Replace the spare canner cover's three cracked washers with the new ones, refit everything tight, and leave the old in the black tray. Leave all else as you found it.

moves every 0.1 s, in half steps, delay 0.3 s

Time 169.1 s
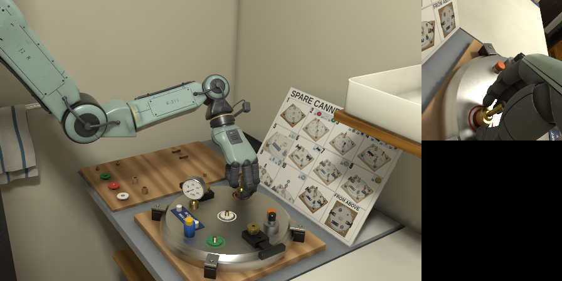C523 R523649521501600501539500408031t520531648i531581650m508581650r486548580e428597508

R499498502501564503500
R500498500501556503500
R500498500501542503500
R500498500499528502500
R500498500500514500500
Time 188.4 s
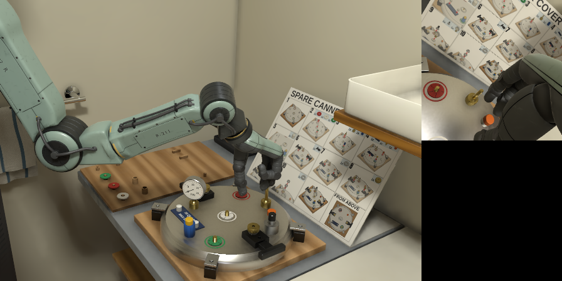C523 R529633497500600500585500552045t519519651i529598653m507569640r486549579e424602482

Rm501500496
hold
hold
R500498500
Re504508500
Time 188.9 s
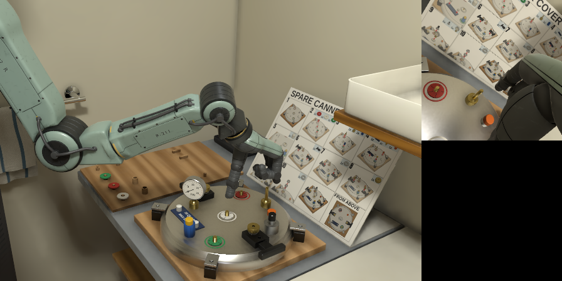C523 R529633497500600500585500552082t519487647i520624649m508553590r486549579e424602482

Re507514499
Re507516499
Re507518499
Re510522498
Re512524499
Re513526498
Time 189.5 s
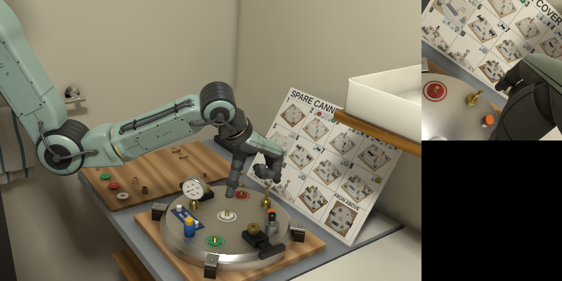C523 R529633497500600500585500552082t519487647i520624649m508553590r486549579e425604482

R500498500e514526499
Re517528498
R500498500e519530499
Re519532499
Re519530499
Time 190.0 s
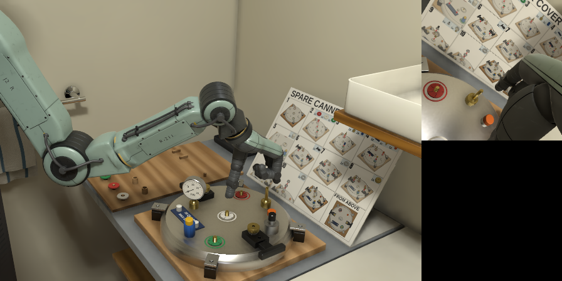C523 R529633497500600500585500552082t519487647i520624649m508553590r486549579e428611482

Re519528499
Re519528499
Re522528498
Re522528498
Re522528498
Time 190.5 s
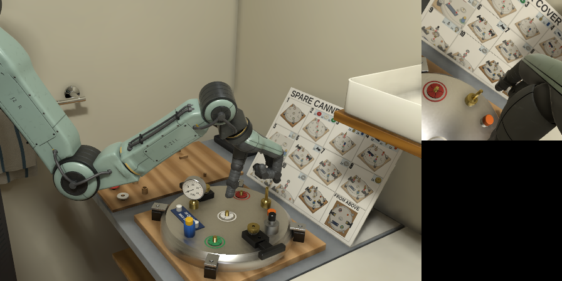C523 R529633497500600500585500552082t519487647i520624649m508553590r486549579e432620481

Re522526498
Re522526498
R500500500e523526499
Re523526499
Re523524499
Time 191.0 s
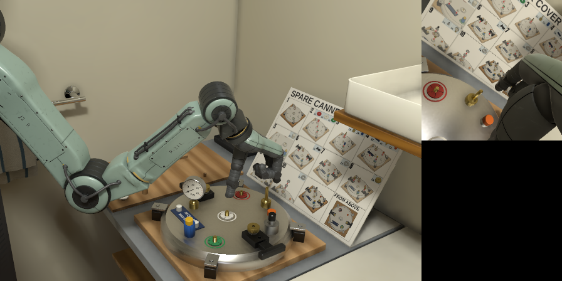C523 R529633497500600500585500552082t519487647i520624649m508553590r486549579e438628481

R500500500e520520497
Re516514499
Re513510498
Re510510498
hold
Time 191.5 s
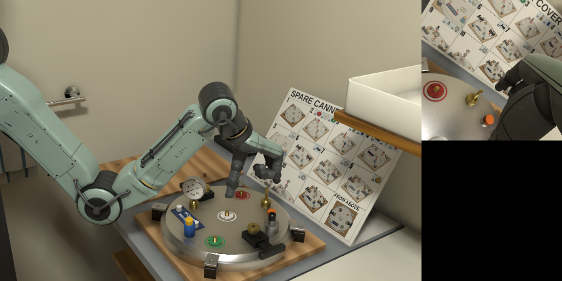C523 R529633497500600500585500552082t519487647i520624649m508553590r486549579e444635481

R500502500e504504500
hold
hold
hold
R498500499t500504501i500499500
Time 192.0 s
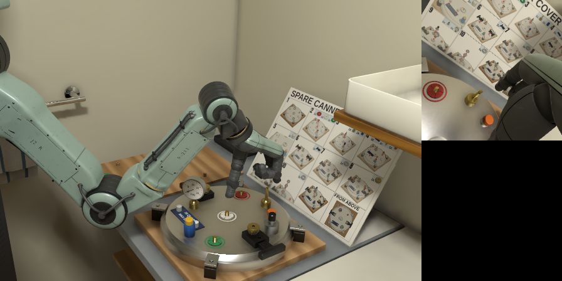C523 R529633497500600500585500552082t519487647i520624649m508553590r486549579e446637481

R493500492500502500500t500508501i500496501
R483500482500506500500t500510501i500494501
R470500466500512500500t500511500i500494500
R460502452500518500500t500510500i500494499
R447508438502522501500t500510500
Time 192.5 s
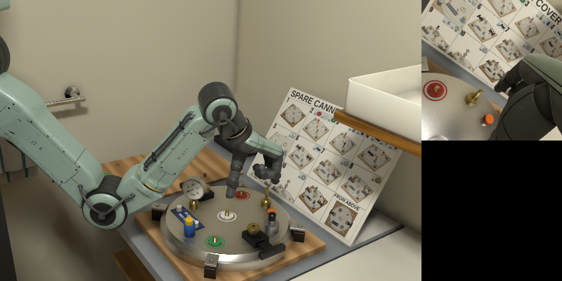C523 R529633496500600500586500552075t519491648i520619650m508553590r486549579e446637480

R440514430500524500500t500509499i500499498
R440526430499524502500t500510494i499497499
R445536437499524502500t501511486i499493500
R456536450499518502500t502510483i500490495
R469532465499512502500i501490489
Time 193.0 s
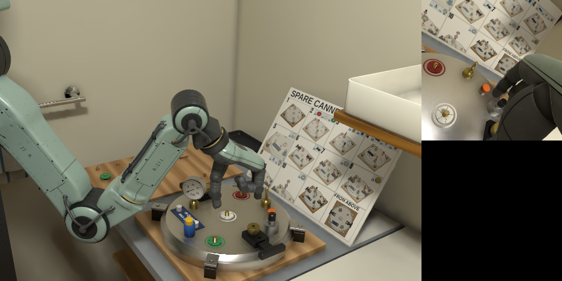C523 R517635482501600500593499536054t519508649i520609650m508553590r486549579e436644475

R483524480499508502500t501506494i502491485
R495514493t501507498i502492486
R498506499i502491492
Rt500501499i499501501
R500500500t500502499i499501503m500500499r500500499
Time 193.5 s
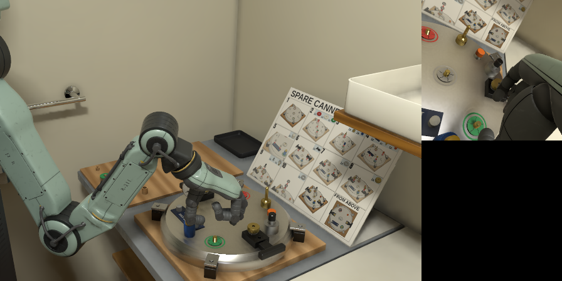C523 R506643470500600500598500521031t522523630i520594639m508553590r486549579e423650473

Rt499494500i500499498m499500500r500500501
Rt500498500i501497496r500500501
Rt500502500
R500504500i501497500
R500512500t500500499i500498500
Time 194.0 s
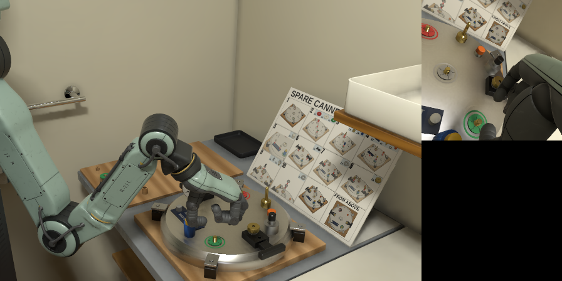C523 R506644470500600500598500521024t522527629i522589633m508553589r486549579e423651473

R500520500t500502499i500495499m501500498r500500498
R500526500t500501500i500498500m501500500r500500499
R500532500i500498499
R500534500t501504500i501496499m500500498r500500498
R500530500t500499500i500499500m500500501r500500501
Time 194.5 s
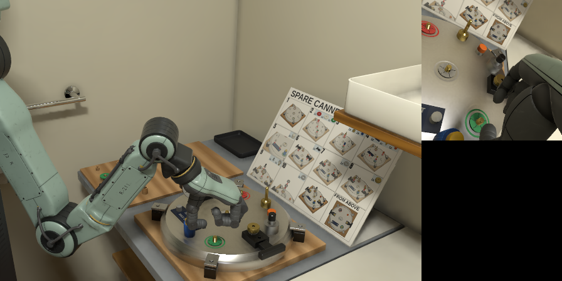C523 R506646470500600500598500521022t522528628i522585631m507553589r486549580e421651474

R500528500t500499500i500502501
R500520500t500499500
R500510500
hold
hold
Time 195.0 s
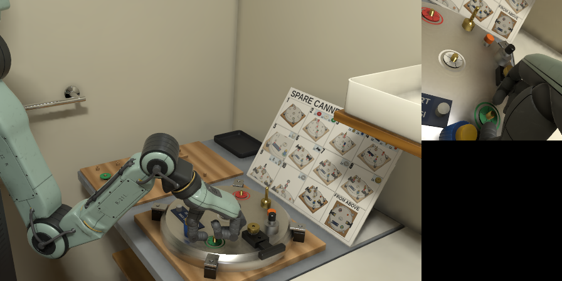C523 R506655470499600500598500521018t522529628i523582630m508552589r486549579e416654475

Rt500501500i500499500
R500502500500498500500t500505500i500495500
hold
Ri500496500
Ri500496501
R498500499500498500500t500497500i500501500
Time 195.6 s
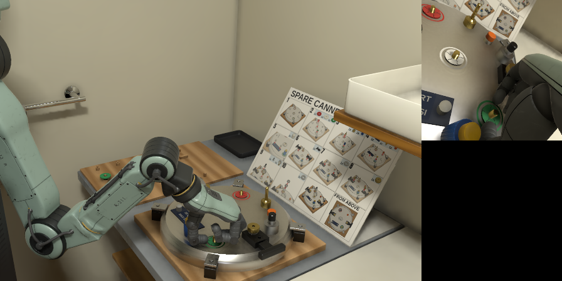C523 R506656470500600500598500522016t522531628i523581630m508553590r486549580e415654475

Rt500499499i500499499m500500499r500500499
R500502500t501504499i501495499m500499496r500500496
R501498503500498500500i501495499
R499496502t500504499m500500496r500500496
R500492500t500504498i501495498m500500496r500500497
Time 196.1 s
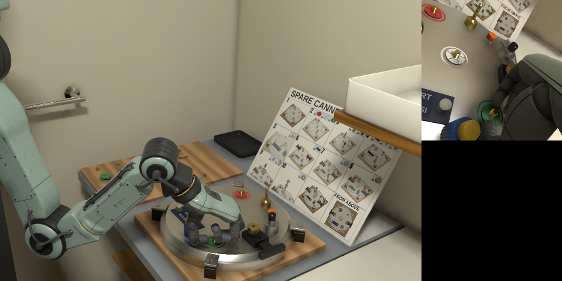C523 R506656469500600500597500523013t522533628i523578630m508553590r486549580e415654475

R500486500m500500496r500500497
R499478502m500500496r500501497
R501470503
R509460509m500500496r500501497
R519454519500498500500
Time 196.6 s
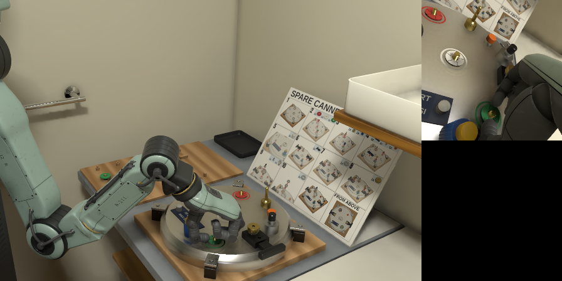C523 R506655469500600500597500524011t522534629i524577630m508552584r486549574e416654475

R532448533500494500500m500501497r500501497
R542446545500492500500
R553444558500492500500
R560442566500490500500m500501499r500501499
R560442570500488500500
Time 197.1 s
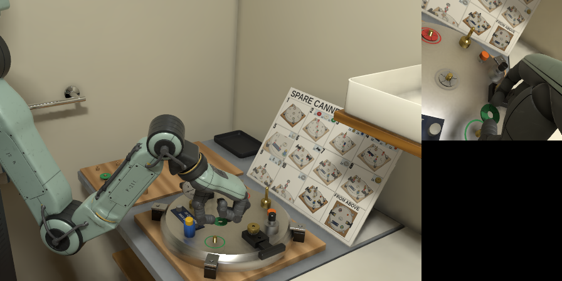C523 R510643474500600500597500526012t522534629i524577631m508552578r486550569e426649474

R557442571500488500500
R554442574501488498500
R552444573501490498500
R548444573501490498500
R543442573501488498500
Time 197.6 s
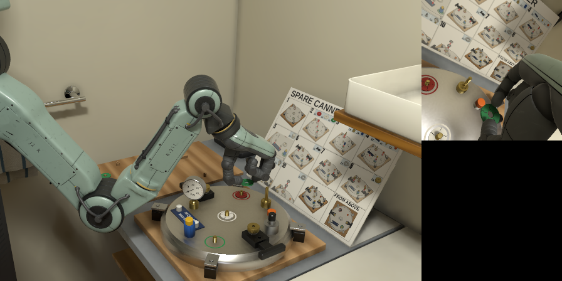C523 R526627492499600500594501535012t522534629i524577631m508554576r486552568e446637480

R540442573501488498500
R538444574501488498500
R534446577501488498500
R531450575501490498500
R526458575501490498500
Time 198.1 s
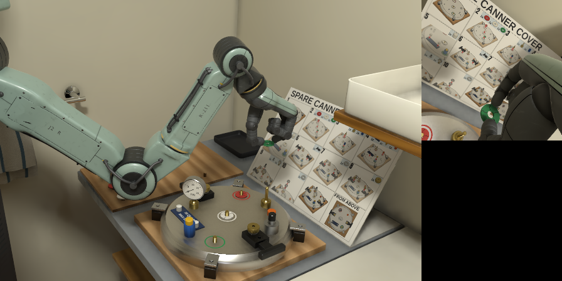C523 R539612512499600499589501545012t522534629i524577631m508554576r486552567e461621490

R523468576501488498500
R521480577501488498500
R518490577501490498500
R514496575501490498500
R510500575503488499500
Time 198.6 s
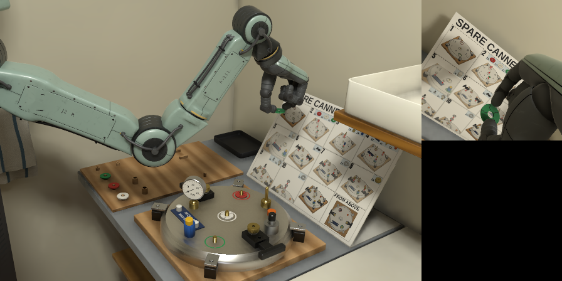C523 R547599533499600499584501555012t522534629i524577631m508554576r486552567e470607502

R506500578503488499500
R505502577501490498500
R502500578501490498500
R496500580501488498500
R494500580501488498500
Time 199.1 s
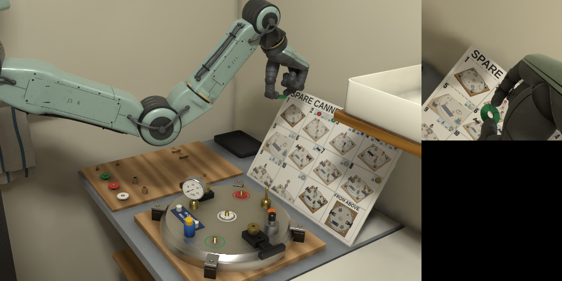C523 R550598555499600500577501564012t522534629i524577631m508554576r486552567e471599513

R490506579501490498500
R487512579501490498500
R484520582501488498500
R479530582500488500500
R478540581500488500500
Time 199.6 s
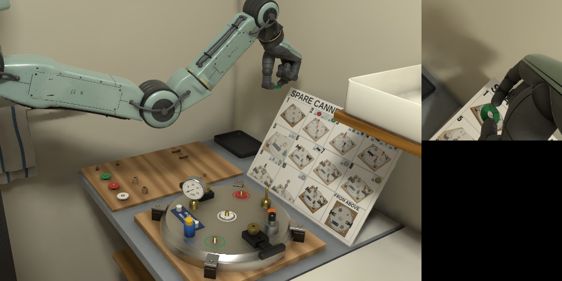C523 R549599577499600500570501571012t522534629i524577631m508554576r486552567e469593524

R473546581503488499500
R470550582503490499500
R468554582501490498500
R462554584501488498500
R458554584501488498500
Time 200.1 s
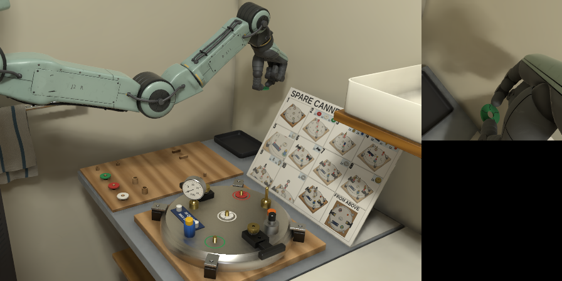C523 R544608599499600500561501579012t522534629i524577631m508554576r486552567e464591534

R457554581500490500500
R459554578502490501500
R460550572503490499500
R466548556501492498500
R476546541
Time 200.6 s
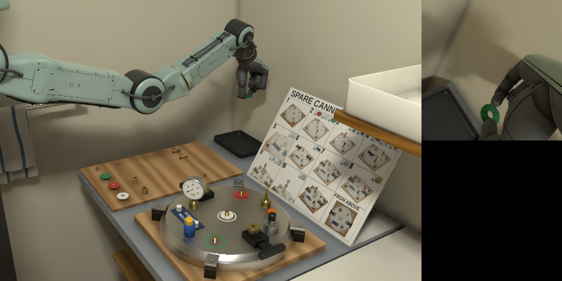C523 R533623622499600499553501585012t522534629i524577631m508554576r486552567e457592544

R485538524503498499500
R494528511
R498518504
R499508502500500500500
R498504499
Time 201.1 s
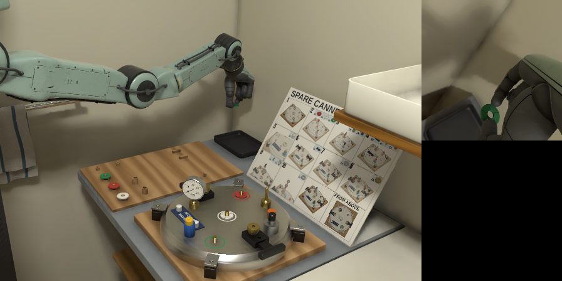C523 R525636636500600500547500588012t522534629i524577631m508554576r486552567e452592550

hold
hold
hold
R500502500
R500514500e502514501
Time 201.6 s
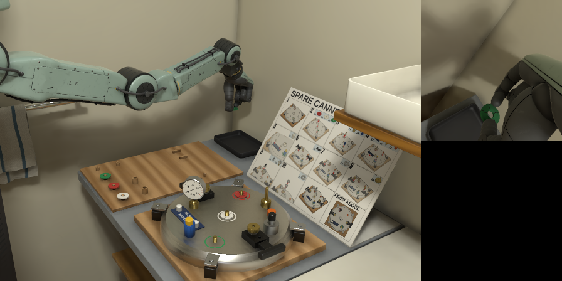C523 R524638637500600500547500588012t522534629i524577631m508554576r486552567e452593550

R500530500e500532500
R500546500e500542500
R500550500e500542500
R500544500e500540500
R500538500e500540500
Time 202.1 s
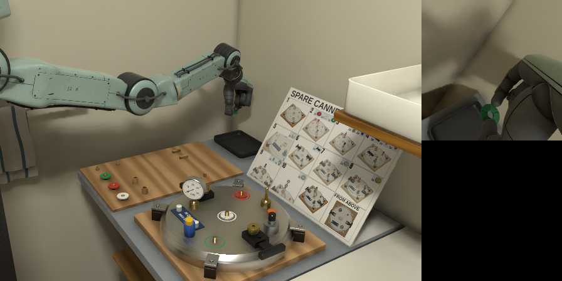C523 R525643637500600500547500588012t522534629i524577631m508554576r486552567e452596550

R500538500e500540500
R500538500e500540500
R500536500e500540500
R500530500e502538501
R500516500e502526501
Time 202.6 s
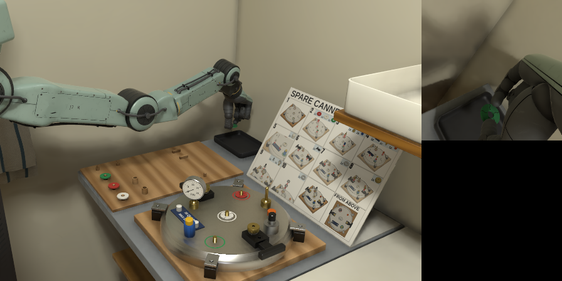C523 R525655637500600500547500588012t522534629i524577631m508554576r486552567e452607550

hold
hold
hold
hold
R500504500
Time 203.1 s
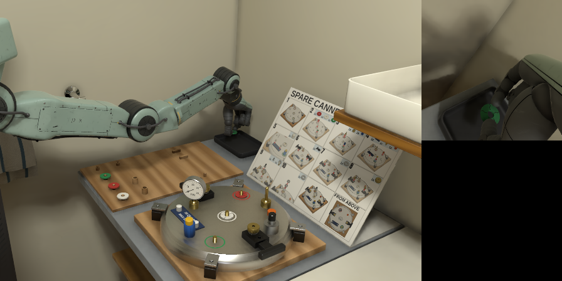C523 R525660637500600500547500588012t522534629i524577631m508554576r486552567e452615550

R500506500
R501508498500502500500
R502516496
R503524499
R502528501
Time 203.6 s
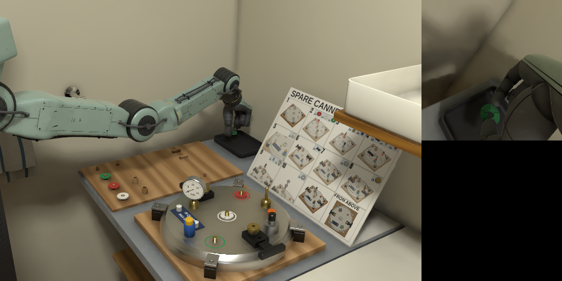C523 R525661637500600500548500588012t522534629i524577631m508554576r486552567e452615550

R500526500
R500520500
R500512500
hold
hold
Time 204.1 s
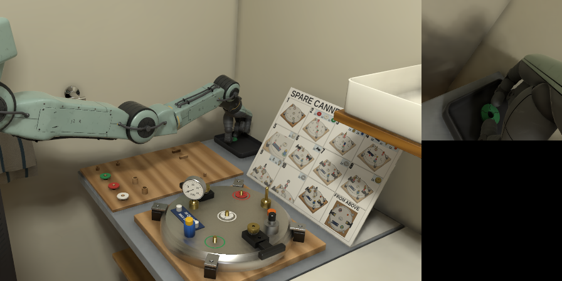C523 R525668636500600500548500588012t522534629i524577631m508554576r486552567e452616550

hold
Rt500502500i500497499
Rt500500499i500499500
Rt500499500i500501500
R500498500
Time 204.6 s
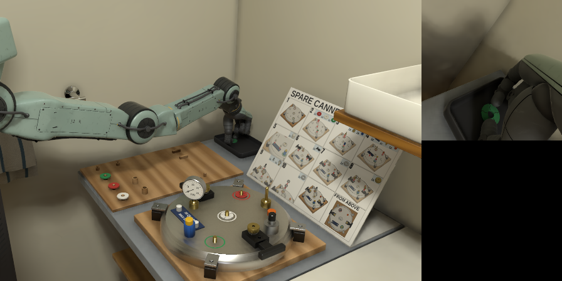C523 R525669636500600500548500588012t522534629i524577631m508554576r486552567e452617549

R500494500500498500500t500498500i500502500
R500490500t500496500i499505500m500499506r500498505
Rt500497500i499505500m500500507r500499506
Rm500500507r500499506
Rm500500507r500499506
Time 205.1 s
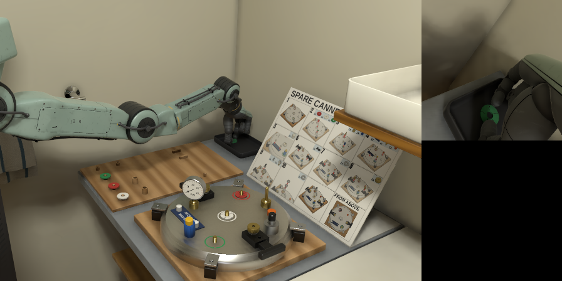C523 R525668637500600500547500588015t522532629i524579631m508554576r486552568e452616549

R500498500m500499506r500499505
Rr500499504
hold
R498496499
R498486499r500500501e498488499
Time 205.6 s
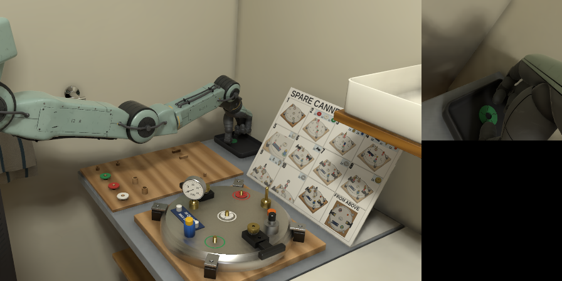C523 R525667636500600500547500588019t522530629i523583631m508553588r486549578e452616549

R500470500m500500501e500468500
R500454500e500458500
R498450499e500458500
R500454500e500458500
R500460500e500460500
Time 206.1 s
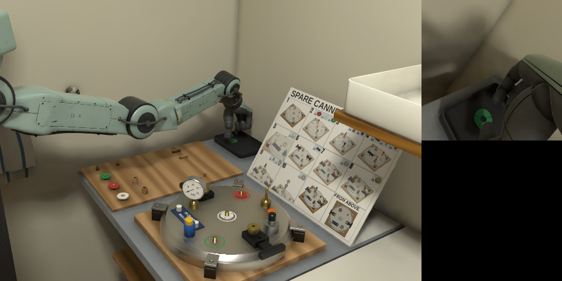C523 R525662636500600500547500588019t522530629i523583631m508552589r486549580e452613549

R500462500e500462500
R500464500e500462500
R500464500e500462500
R500468500e498464499
R500478500e498470499
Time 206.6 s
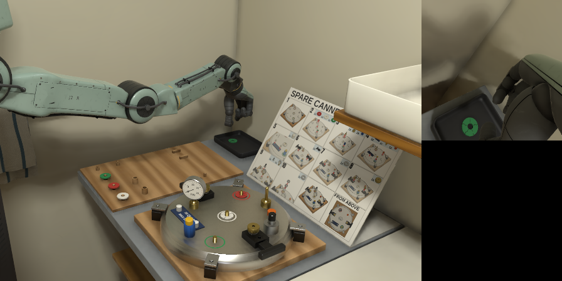C523 R525650636500600500547500588019t522530629i523583631m508552590r486549580e452602549

Re498484499
hold
hold
hold
hold
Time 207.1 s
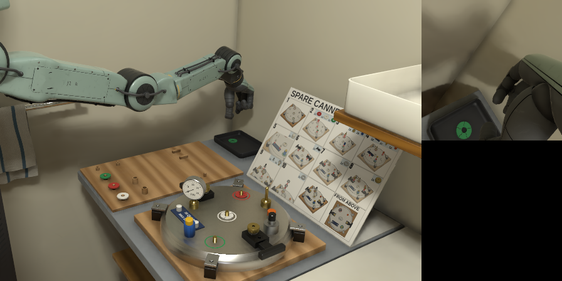C523 R525645636500600500547500588019t522530629i523583631m508552590r486549580e452593549

R500494491500502500500
R502490479
R504480462500504500500
R505470448500506500500
R506460433500506500500
R505454421499508502500
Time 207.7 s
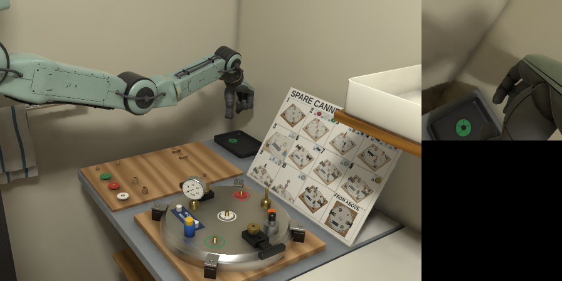C523 R525644635500600500548500588019t522530629i523583631m508552590r486549580e452596548

R506452412499510502500
R505456410497508501500
R506466408497508501500
R503476409499510502500
R502488411499510502500
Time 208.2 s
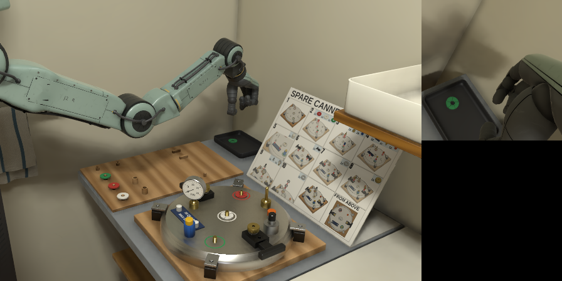C523 R527634618500600501554499584019t522530629i523583631m508552590r486549580e452609539

R500496410497508501500
R498500409497508501500
R498500409499510502500
R496500410499510502500
R496500410499508502500
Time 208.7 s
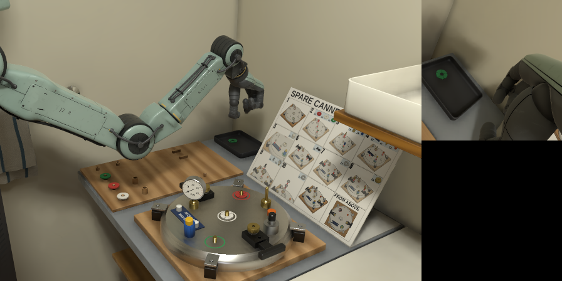C523 R528627591501600501561499579019t522530629i523583631m508552590r486549580e452619527

R494500409499508502500
R493500410497510501500
R490500411497510501500
R489502410498508504500
R490504409499508502500
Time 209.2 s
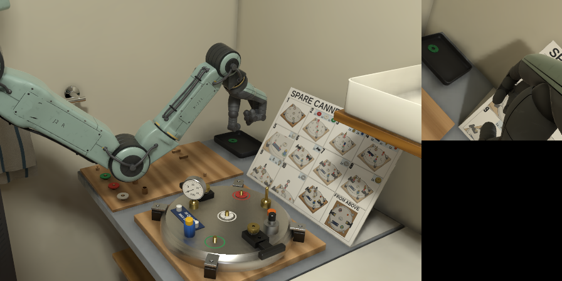C523 R527627566501600501568499573019t522530629i523583631m508552590r486549580e451627514

R489508410499510502500
R486516411499510502500
R484526410497510501500
R481538411497508501500
R481546411499508502500
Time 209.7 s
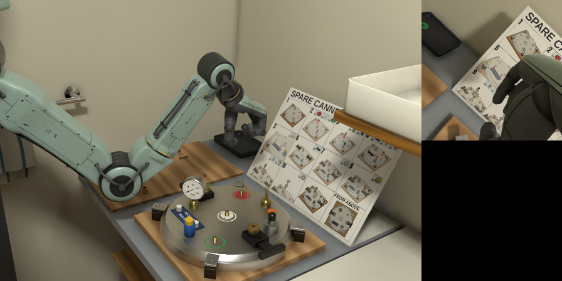C523 R524628541500600501574499567019t522530629i523583631m508552590r486549580e448634502

R481550411499510502500
R480552415500510500500
R478554418498508499500
R479552423497508501500
R483548439499506502500
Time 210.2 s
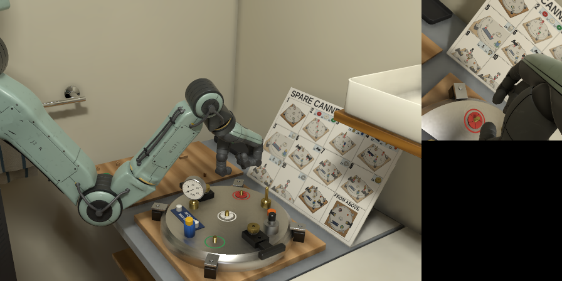C523 R519638516500600500580500560019t522530629i523583631m508552590r486549580e438643489

R488542455500504500500
R493534471500504500500
R496524486
R498514495
R501508498
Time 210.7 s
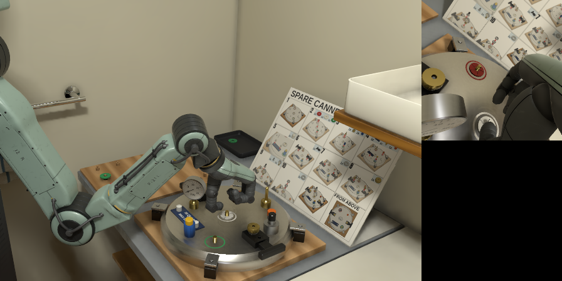C523 R515652498500600501584499555019t522530629i523583631m508552590r486549580e426650481

R500502500
hold
hold
Rt500502500i500498500
Rt500505500i501495500
R500500500498498499500
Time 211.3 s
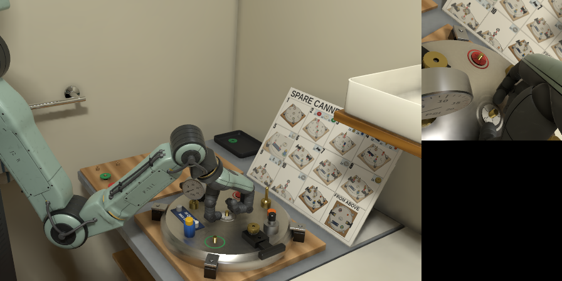C523 R514656496500600500584500554019t522530629i523583631m508552590r486549580e423651481

Ri501495500
R500500500500498500500t499500500i500498500
Rt500499499i500498499m500500499r500500499
Rt500502498i500497498m500500496r500500496
Rt501503498
R500498500500498500500t501504499i501495499m500500496r500500496
